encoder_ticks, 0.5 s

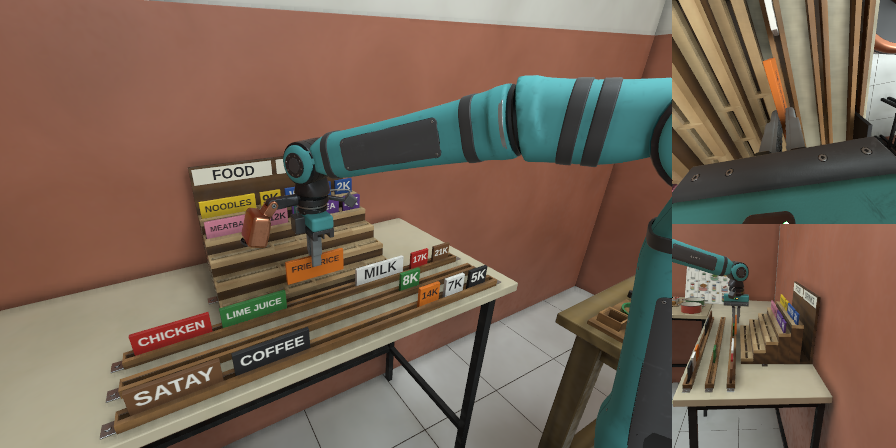R joints -42 1 103 0 75 -65, 510 404 96, 0 0 -100, -96 -29 0, 7. Base. Camera -137 458 463, 91 -15 -40, -17 -99 -2
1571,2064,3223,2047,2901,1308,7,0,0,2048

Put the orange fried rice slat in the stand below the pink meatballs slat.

1534,2192,3014,2047,2983,1345,0,0,0,2048
